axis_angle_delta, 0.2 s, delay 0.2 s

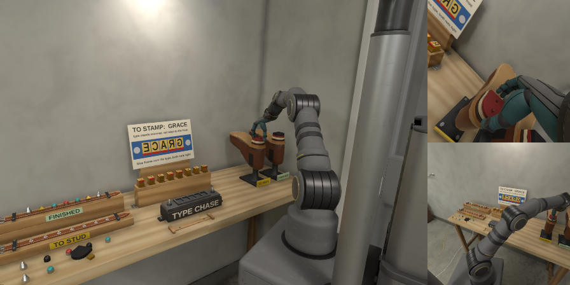R 452 -428 232, 1 0 -100, 95 -31 1, 58, tips 13 4 105, 18 75 106, 3 75 106. Base. Camera -108 665 527, 58 -77 -26, -79 -61 2

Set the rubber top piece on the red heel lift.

position: 0.0 0.0 3.1; rotation: -0.06 0.01 -1.00 0.1; gripper: 6.7; thumb: 0.0 -0.4 0.0; index: 0.0 0.4 0.0; middle: 0.0 0.4 0.0
base: 0.0 0.0 0.0
